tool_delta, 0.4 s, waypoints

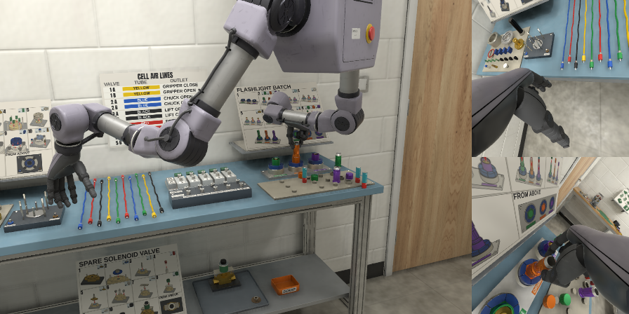R 251 418 1595, 0 100 0, 89 0 46, 14, tips 14 26 124, 22 64 125, 5 45 63, -12 42 56, -28 40 51. L -431 381 963, 32 93 -19, 78 -37 -51, 96, tips 15 12 123, 26 -105 124, 5 -106 125, -16 -106 122, -40 -102 103. Base. Camera 1402, -1 28 96, 100 3 0

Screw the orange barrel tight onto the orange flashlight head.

R500503501500500442508t501495500i500506500m500499506r500499505l500499504 B500500500
